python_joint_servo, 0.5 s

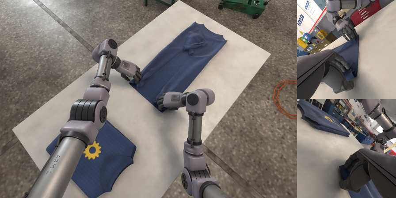R joints 7 -7 112 37 -103 -64, 432 -105 20, 5 13 -99, 20 97 14, 36, tips 15 21 124, 23 73 125, 5 72 125, -13 73 122, -33 73 110. L joints 56 -7 32 41 -94 -100, 605 73 20, 0 -14 -99, 28 95 -14, 36, tips 15 -21 125, 23 -72 125, 5 -73 126, -13 -73 122, -33 -73 110. Torso joints 429. Base. Camera 216 -2 717, 36 -2 -93, -4 -100 0
right.servo_j([0.118, -0.127, 1.956, 0.653, -1.798, -1.124])
right.gripper.move(0.036)
right.move_thumb(0.015, 0.021, 0.124)
right.move_index(0.023, 0.073, 0.125)
right.move_middle(0.005, 0.072, 0.125)
right.move_ring(-0.013, 0.073, 0.122)
right.move_little(-0.033, 0.073, 0.110)
left.servo_j([0.973, -0.115, 0.559, 0.713, -1.643, -1.751])
left.gripper.move(0.036)
left.move_thumb(0.015, -0.021, 0.125)
left.move_index(0.023, -0.072, 0.125)
left.move_middle(0.005, -0.073, 0.126)
left.move_ring(-0.013, -0.073, 0.122)
left.move_little(-0.033, -0.073, 0.110)
torso.move(0.429)
base.move(0.000, 0.000, 0.000)

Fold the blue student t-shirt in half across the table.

right.servo_j([0.114, -0.130, 1.945, 0.649, -1.788, -1.133])
right.move_little(-0.034, 0.073, 0.110)
left.servo_j([0.983, -0.114, 0.530, 0.713, -1.628, -1.763])
left.move_index(0.023, -0.072, 0.126)
left.move_middle(0.005, -0.072, 0.125)
left.move_ring(-0.013, -0.072, 0.122)
left.move_little(-0.034, -0.073, 0.110)
